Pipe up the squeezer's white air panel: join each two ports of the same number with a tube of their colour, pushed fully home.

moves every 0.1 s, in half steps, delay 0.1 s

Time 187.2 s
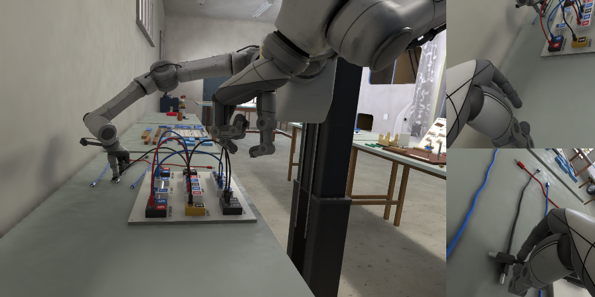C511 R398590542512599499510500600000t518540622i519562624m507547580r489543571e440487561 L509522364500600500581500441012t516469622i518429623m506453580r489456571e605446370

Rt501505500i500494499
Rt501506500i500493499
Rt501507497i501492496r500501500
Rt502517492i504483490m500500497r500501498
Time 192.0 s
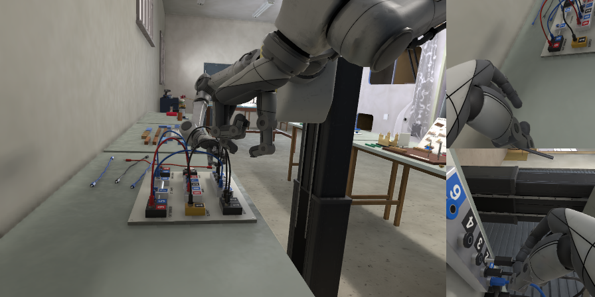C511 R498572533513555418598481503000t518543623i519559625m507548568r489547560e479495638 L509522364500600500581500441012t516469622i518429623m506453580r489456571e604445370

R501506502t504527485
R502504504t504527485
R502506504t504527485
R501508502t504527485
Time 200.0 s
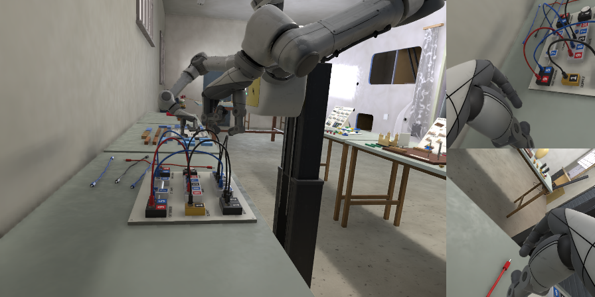C511 R458561631515597479598488513012t516531622i518571623m507547580r489543572e466463686 L502522414500600500580500440012t516469622i518429623m506453580r489456571e597445419

R408542495551506512500
R404556497554510513500e415534397
R405564499554510513500
R408562499551506512500
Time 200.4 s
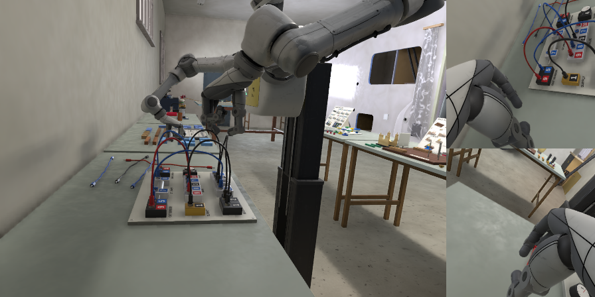C511 R438570631507599514600492505012t516531622i518571623m507547580r489543572e450469668 L501522414500600500580500440012t516469622i518429623m506453580r489456571e597445419

R415554500547504510500
R426544504540498509500
R437540505533492508500
R458540506523492506500
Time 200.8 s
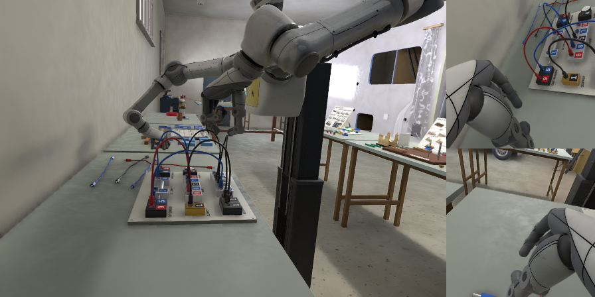C511 R419581632503589546600497500012t516531622i518571623m507547580r489543572e438481645 L501522414500600500580500440012t516469622i518429623m506453580r489456571e597445420

R478542505513494504500
R491538505
R498530505
R500516504
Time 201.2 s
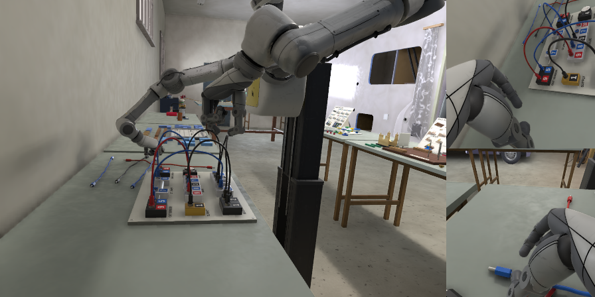C511 R412589633499583556600499503012t516531622i518571623m507547580r489543572e437492634 L501522414500600500580500440012t516469622i518429623m506453580r489456571e597445420

R504506503501500502500
hold
hold
hold
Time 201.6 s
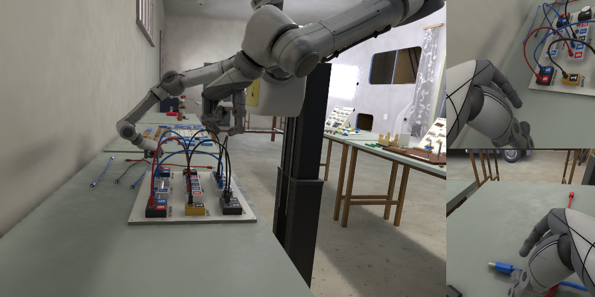C511 R412592633498582557600500503012t516531622i518571623m507547580r489543572e437493633 L501522414500600500580500440012t516469622i518429623m506453580r489456571e597445420

hold
R500498504
hold
hold
hold
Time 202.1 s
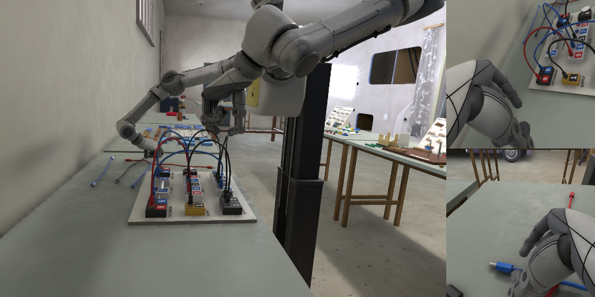C511 R412591634498582557600500503012t516531622i518571623m507547580r489543572e437493633 L501522414500600500580500440012t516469622i518429623m506453580r489456571e597445420

R502508504
R500516504
R500520504
R500518504t500502500i500499500
R503516505i500498500
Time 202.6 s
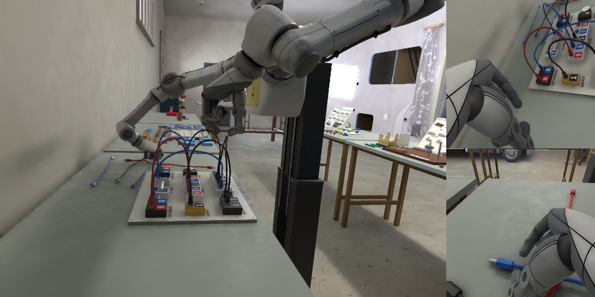C511 R412594634498582557600500503012t516531622i518571623m507547580r489543572e437496632 L501522414500600500580500440012t516469622i518429623m506453580r489456571e597445420

R502512504t501510497i502491496m500500498r500501498
Rt500502500i500498500m500500501r500500499
Rt500506499i500495499m499500500r500500499
Rt500510497i501491497m500500497r500500497
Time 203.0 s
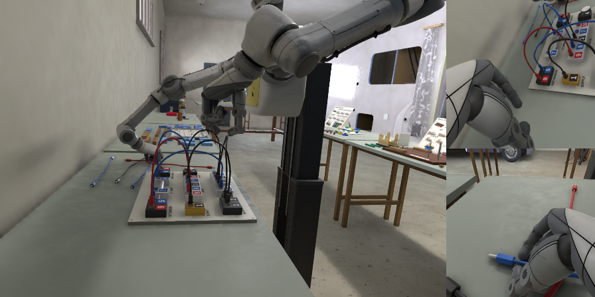C511 R412597634498582557600500503003t518537621i519565621m507547579r489544570e438499631 L501522414500600500580500440012t516469622i518429623m506453580r489456571e597445420

Rt500501501i500500501m500500501r500500501
Rt500501502i500500503
Rt500501502i500499503
Rt500504501i500496501
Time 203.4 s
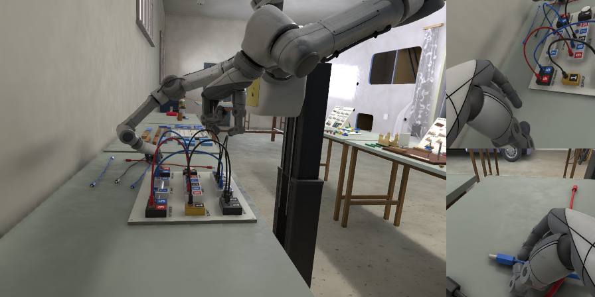C511 R412597634498582557600500503000t518540622i519564623m507547580r489543571e438499631 L501522414500600500580500440012t516469622i518429623m506453580r489456571e597445420

Rt501505500i500494500
Rt501505500i501494500
Rt501506500i501493499
Rt501510496i502491495m500500499r500500499
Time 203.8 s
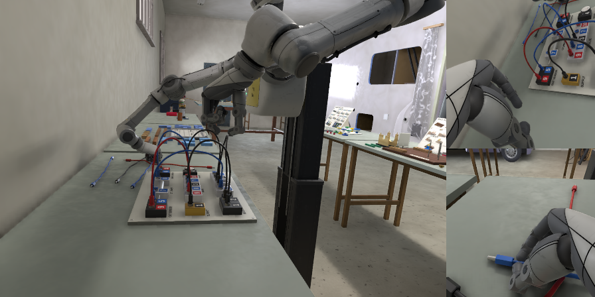C511 R412597634498582557600500503000t518542623i519561625m507547580r489543571e438499631 L502522414500600500580500440012t516469622i518429623m506453580r489456571e597445420

Rt503520491i504481489m500500497r500500497
Rt504528484i506473481m500500496
Rt504528485r500500497
Rt504528485m500500497r500500497
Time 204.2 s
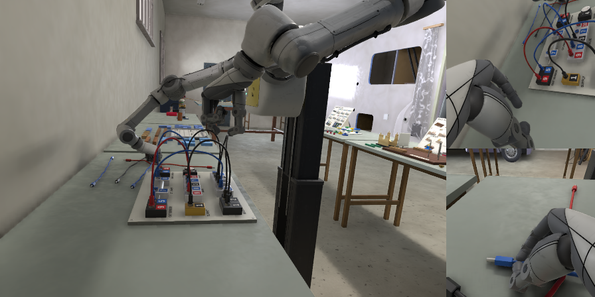C511 R412597634498582557600500503000t518543623i519559625m507547578r489544569e438499631 L501522414500600500580500440012t516469622i518429623m506453580r489456571e597445419

Rt504528485m500500497r500500497
R504488500t504528485m500500497r500500497
R506468495497502499500t504528485m500500497r500501497
R512448480496504500500t503526487i505476484m500500497r500501497
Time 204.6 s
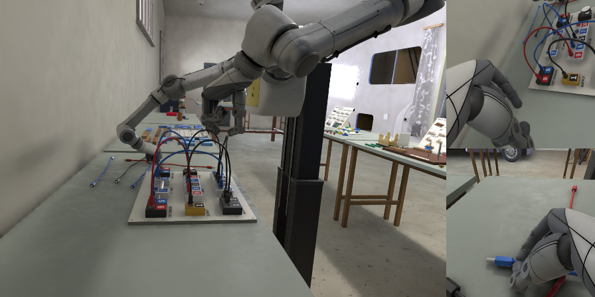C511 R412596634498582557600500503000t518544623i519559625m507547574r489544565e438498631 L501522414500600500580500440012t516469622i518429623m506453580r489456571e597445420

R525438465491508500500t503522489i505479487m500500497r500501497
R536436446484514499500t502519491i504481489m500500497r500501497
R546440432479520499500t503522489i505479487m500501497e498450532
R552446420473522500500t503524488i505477485r500501499e500456531
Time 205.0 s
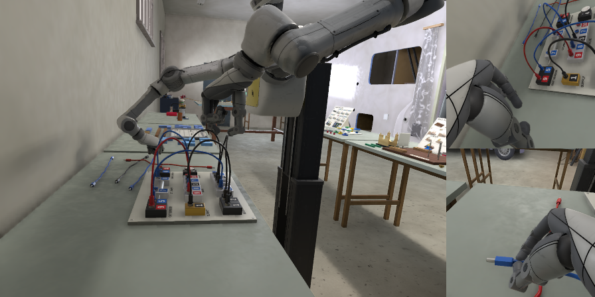C511 R416584626501586551600500498000t518544623i519560625m507547570r489545561e437486638 L501522414500600500580500440012t516469622i518429623m506453580r489456571e597445420

R549450410469524500500t504527486i506475483r500501499
R540452406465526502500t504528485i506474482m500501499
R529456402462526504500t504528485
R519458401458528506500t504527485
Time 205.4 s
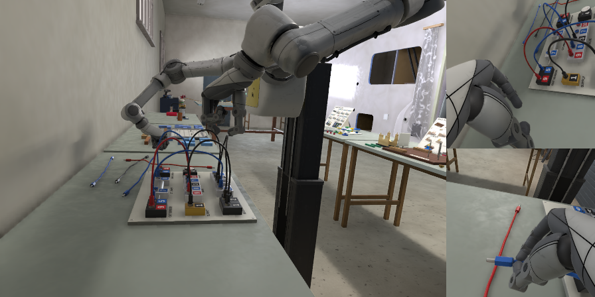C511 R426574606506595531598500481000t518544623i519559625m507548568r489546560e438477645 L501522414500600500580500440012t516469622i518429623m506453580r489456571e597445420

R509460399456528506500t504527485
R502462398454528510500t504527485
R498466398451528514500t504527485
R505470399452524515500t504527485
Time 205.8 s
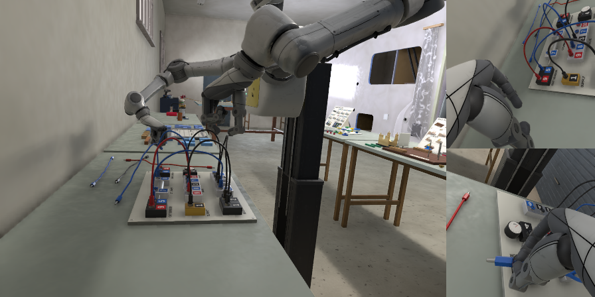C511 R428566583503600500593497463000t518544623i519559625m507549567r489546560e440477652 L501522414500600500580500440012t516469622i518429623m506453580r489456571e597445420

R520472398450520516500t504527485
R537478401451512518500t504527485
R557486409454504519500t504527485
R576494419454496516500t504527485
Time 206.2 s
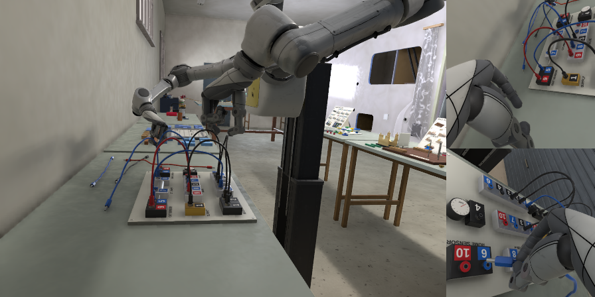C511 R431560559489594467587493452000t518544623i519559625m507549567r489546560e444483658 L501522414500600500580500440012t516469622i518429623m506453580r489456571e597445420

R590502430458488514500t504527485
R595508441462482513500t504527485
R595514448464480509500t504527485
R587520456468482507500t504527485
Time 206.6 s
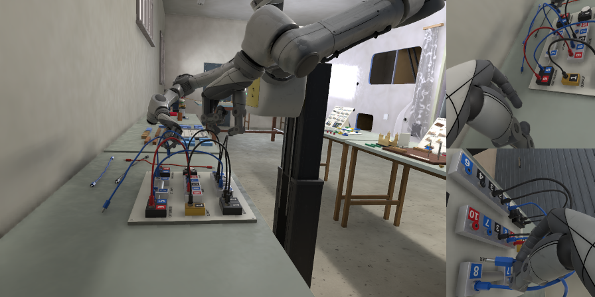C511 R449559542483579441592490461000t518544623i519559625m507549567r489546560e448497659 L502522414500600500580500440012t516469622i518429623m506453580r489456571e597445420

R575524462471484505500t503525487i505476484
R562528471477486503500t502520490i504481488m500500499r500501500
R547534478483490502500t502514494i503486493
R531534486489494501500t502514494
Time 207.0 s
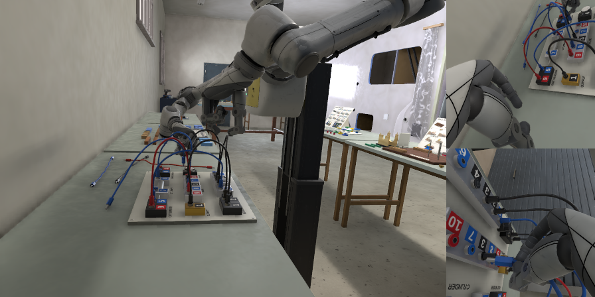C511 R465564533489564424596488475000t518544623i519559625m507549567r489547560e454514657 L501522414500600500580500440012t516469622i518429623m506453580r489456571e597445420

R517532494494496501500t502514494i501486492
R509522500t502514494m500500501
Rt502514494
R501502502t502513494
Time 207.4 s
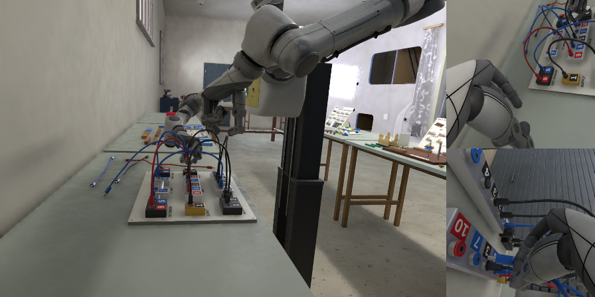C511 R469570530491560421597487479000t519545623i519558625m507549567r489547560e458522655 L501522414500600500580500440012t516469622i518429623m506453580r489456571e597445419

Rt502513494
Rt502513494
Rt501513494
Rt501513494
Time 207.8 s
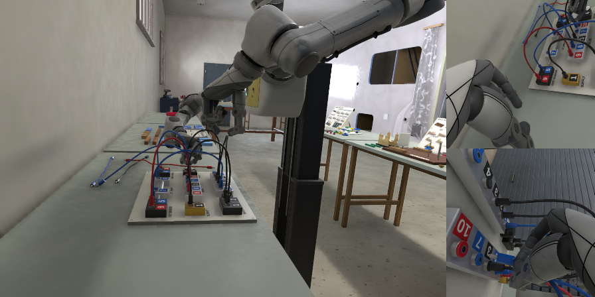C511 R469571530491560421597487479000t519545623i519558624m507549567r489547560e458522655 L501522414500600500580500440012t516469622i518429623m506453580r489456571e597445419

Rt501513494
Rt501513494
Rt501513494
R502500504502500508500t501513494
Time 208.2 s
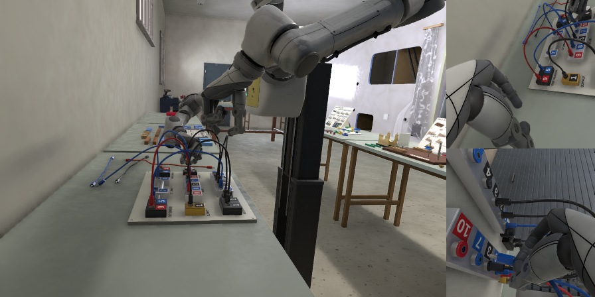C511 R469571530491560421597487479000t519545623i519558624m507549567r489547560e458522655 L501522414500600500580500440012t516469622i518429623m506453580r489456571e597445419

R501502506505500518500t501513494
R501504506505500520500t501513494
R500504504504500516500t502514494i503486492
R502504504503500510500t501513494i502487493
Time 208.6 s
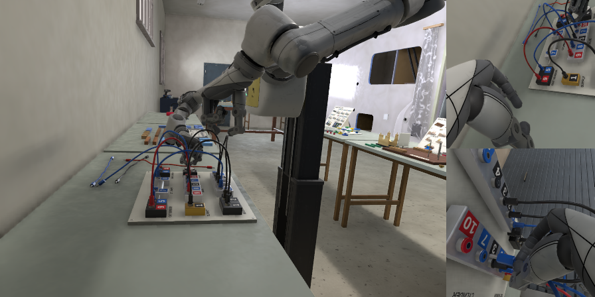C511 R469572531484561423598499479000t519545623i519558624m507549567r489547560e456518655 L501522414500600500580500440012t516469622i518429623m506453580r489456571e597445419

R502504504t502513494
R502506504t502513494
R502506504t502513494
R501504502t502513494
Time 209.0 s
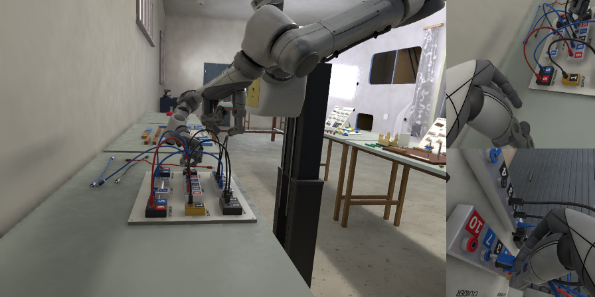C511 R469573531482561423598502479000t519545623i519558624m507549567r489547560e455517654 L501522414500600500580500440012t516469622i518429623m506453580r489456571e597445419

R501506502t502513494
Rt502513494
Rt502513494
Rt502513494
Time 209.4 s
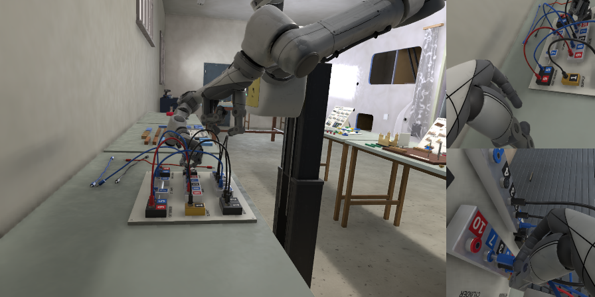C511 R469574531482561423598501479000t519545623i519558624m507549567r489547560e455518654 L501522414500600500580500440012t516469622i518429623m506453580r489456571e597445419

Rt502513494
Rt502513494
R503500501t502513494
R503506501t501513494
R502512504t501513494
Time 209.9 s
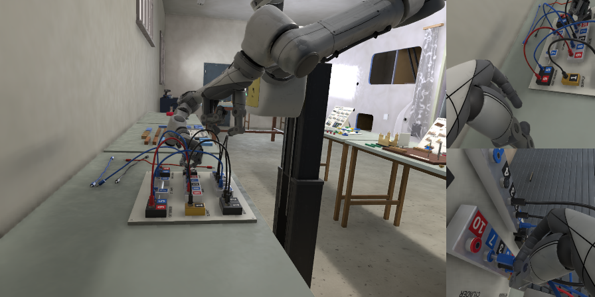C511 R469574531482561423598501479000t519545623i519558624m507549567r489547560e455518654 L501522414500600500580500440012t516469622i518429623m506453580r489456571e597445419

R502514504t502514494i503487493
R501514502t502514494
R501518502t502516493i501484491
R500520504t502519491i497482489
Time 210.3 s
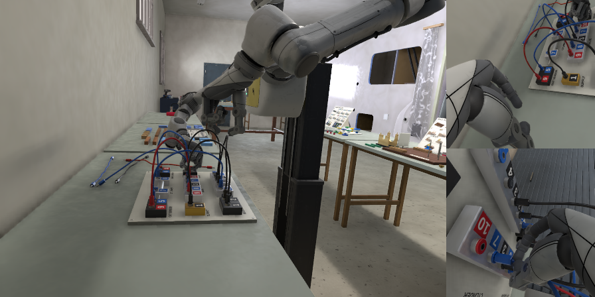C511 R469576530483561423598501479000t519545623i525558625m507549567r489547560e456520654 L502522414500600500580500440012t516469622i518429623m506453580r489456571e597445419

R498520505t502522490i498481488
Rt503524488i503478486
Rt503526487i504477484
R501512502t503526486
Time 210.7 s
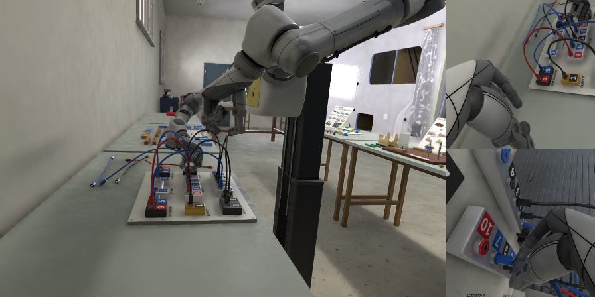C511 R469577531483561423598501479000t519545622i520557624m507549567r489547560e457520654 L502522414500600500580500440012t516469622i518429623m506453580r489456571e597445419

Rt503526486i505477484
Rt503526486
R502506504t503526486
R502498504t503526487
R501496502t502522489i504481487m500500501r500499502
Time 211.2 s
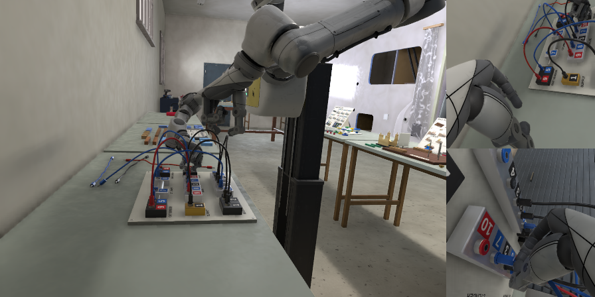C511 R469577531482561423598501479000t519545622i520557623m507549567r489547560e456520654 L502522414500600500580500440012t516469622i518429623m506453580r489456571e597445419

R501496502t500507495i501494494m499500504r500498505
Rt498491499i499509499m499498509r500497509
Rt497486500i498513500m500499507r500499507
Rt497484501i498514501r500499506
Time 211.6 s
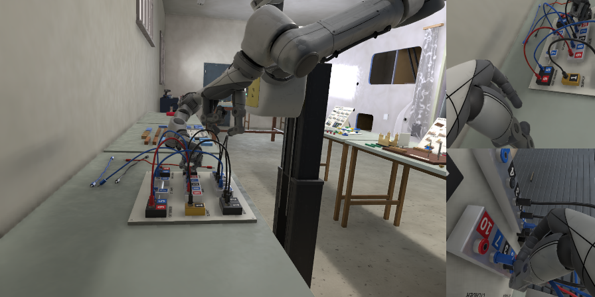C511 R469577531482562423598502479000t519544621i519560623m507548572r489545565e456520654 L501522414500600500580500440012t516469622i518429623m506453580r489456571e597445420

Rt499491501i499508501m500500502
Rt500498500i500502500m500500502r500499502
Ri500498500m500500504
R505490513 L494498514499506503500
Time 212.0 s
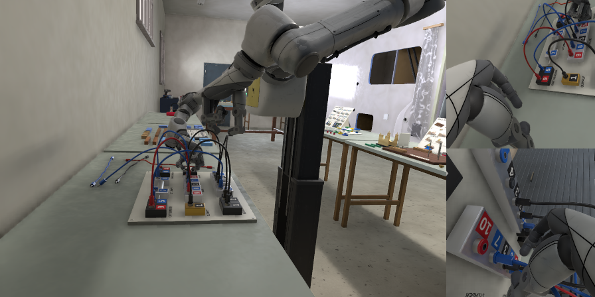C511 R469577531482561423598502479014t516529622i518572624m507547577r489544571e456520654 L501522414500600500580500440012t516469622i518429623m506453580r489456571e597445420

R508478529500502500500i500499500 L480496532500516504500
R512462550502504499500e503456546 L465496551499528507500
R515448566504508498500 L453498566498538510500
R518436580506514499500 L440502582498548514500
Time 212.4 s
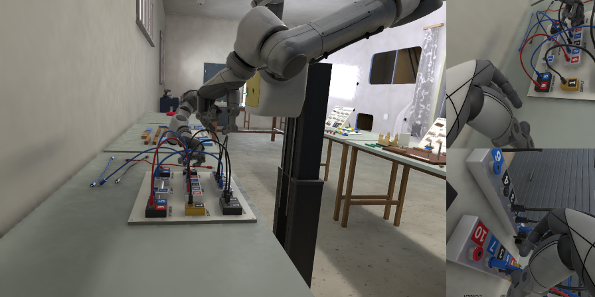C511 R470572537481562424597502477013t516530622i518571624m507547580r489543571e457515660 L497522420497600500573502432012t516469622i518429623m506453580r489456571e593445417

R522426592510520497500 L431508591498554519500e414510458
R523420598512526494500 L427510595499556521500e397496460
R522418601514530493500 L424514594499558521500e376484464
R522416601513532491500 L423524592500558522500
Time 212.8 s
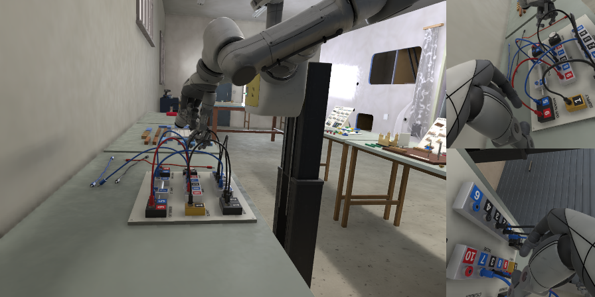C511 R474557556472568432593502463013t516530622i518571624m507547580r489543571e461493677 L482524438485599502541508409012t516469622i518429623m506453580r489456571e576445409

R522416601515534490500 L422530589499558525500
R516436581513528491500 L439524571499546521500
R511462548508518494500 L465516542499526512500
R507480528504510496500 L481510521500514509500
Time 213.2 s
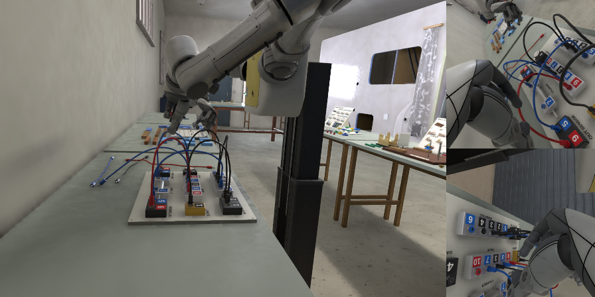C511 R477541577461576448581501442013t516530622i518571624m507547580r489543571e476468694 L465529457473596510500511401012t516469622i518429623m506453580r489456571e548444404

R505486522503508496500 L486506516499512507500
R504486521503506496500 L486506516499512507500
R503486523502506499500 L485508519499512507500
R502484521501508497500e541502520 L484508517500510504500
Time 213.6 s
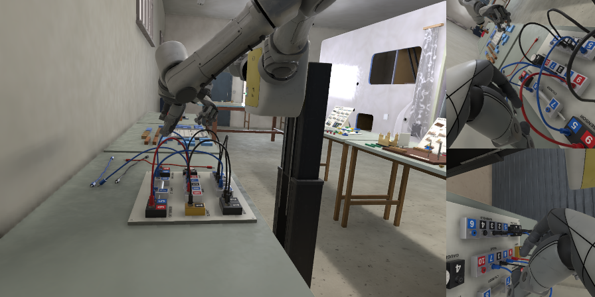C511 R478538582461579452577500437013t516530622i518571624m507547580r489543571e484462698 L461531461469594513489510401012t516469622i518429623m506453580r489456571e541445404

R503484523503508496500e554528527 L485508519500510504500
R505486524504506498500e559544528 L487508518498512505500
R504486525504508498500e559546524 L487508518498512505500
R502486526502510499500e556528519 L484508517501512506500
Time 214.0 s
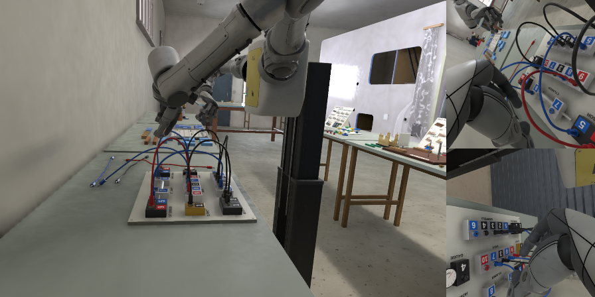C511 R478535587460580456574500433013t516530622i518571624m507547580r489543571e495466703 L457534465467593515480509402012t516469622i518429623m506453580r489456571e534446404

R500486527502510499500e551508517 L484510517501512506500
R499486525502508499500e541494511 L484510517498512505500
R501488524502508499500e538488508 L484510517498512505500
R502488526502508499500e537476506 L484510517499512507500
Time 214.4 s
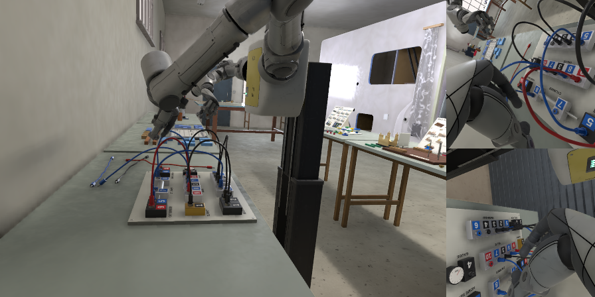C511 R478532593458582460569500428013t516530622i518571624m507547580r489543571e506468707 L453536469465592518471508405012t516469622i518429623m506453580r489456571e527447405

R502486526502508499500e533464503 L484510517499512507500
R502486526503508496500e527456500 L486510516498512505500
R502488526503508496500e530458501 L486510516500512504500
R502488526502508499500e537466502 L483510515501512506500
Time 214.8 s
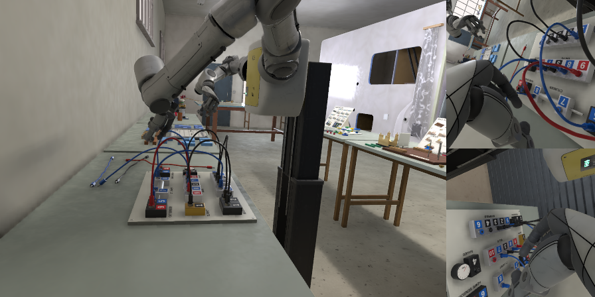C511 R478529598458583464565500424013t516530622i518571624m507547580r489543571e513460708 L449538472462590521462506408012t516469622i518429623m506453580r489456571e520449406

R501484533502510499500e555502508 L477516521500516509500
R499480547503514496500e582556517 L470524529496522511500
R496480558504516496500e589578516 L463528534497524513500
R496480563504516496500e582562508 L461528538497526513500
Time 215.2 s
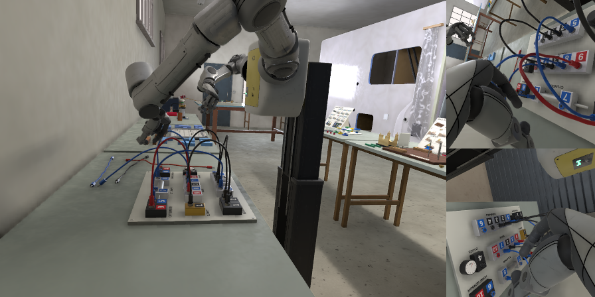C511 R478526606457585469559500419013t516530622i518571624m507547580r489543571e526462710 L444542477460588526450503413012t516469622i518429623m506453580r489456571e512453408

R493478571504520494500 L453536540496532515500
R488474596504526491500e591548494 L434552551497542521500
R481474617506532490500e590562488 L422564562495552525500
R475478624504532491500e571560485 L417564567494554528500
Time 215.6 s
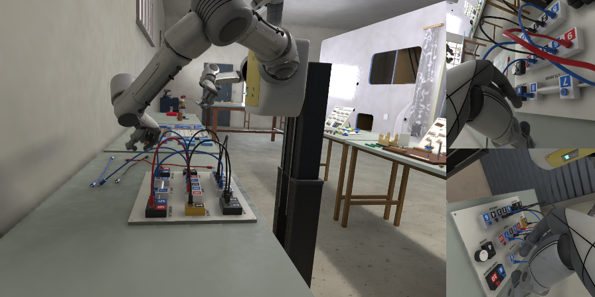C511 R476521623457587477546499411013t516530622i518571624m507547580r489543571e547475710 L432551487458584535430495429012t516469622i518429623m506453580r489456571e495461415

R472484626504532491500e545546486 L419562566492554529500
R472488626505532493500e533528490 L422562562492554529500
R472488617504532494500 L426556558489554528500
R474488607502530495500 L429550554489554528500
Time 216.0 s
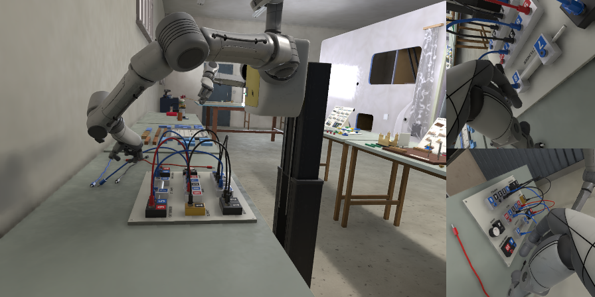C511 R470518651459590489524499403013t516530622i518571624m507547580r489543571e560486707 L414565501459577549410476463012t516469622i518429623m506453580r489456571e474474433

R475492593503528496500e496520497 L436544550488554529500
R477496579504528498500e492526497 L440538546485554528500
R478500563503526501500e495516498 L447528538485552528500
R480502544503524505500 L457516531484550526500
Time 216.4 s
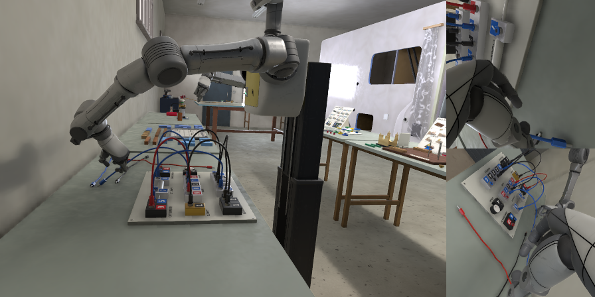C511 R465516672460592498503499400013t516530622i518571624m507547580r489543571e562489706 L400575514467574559410457504012t516469622i518429623m506453580r489456571e460483455

R486502525503520505500 L469510522483546524500
R494500510 L476510519484540522500
R500500500501504502500 L480518519487532518500
L487526522488526515500
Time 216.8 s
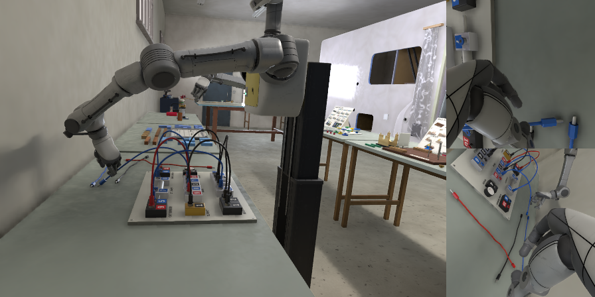C511 R461517680459591504490500401013t516530622i518571624m507547580r489543571e563490705 L392579520476575561426445539012t516469622i518429623m506453580r489456571e455485469

L491528522490520512500
L497526517495510507500
L502522508497504504500
hold
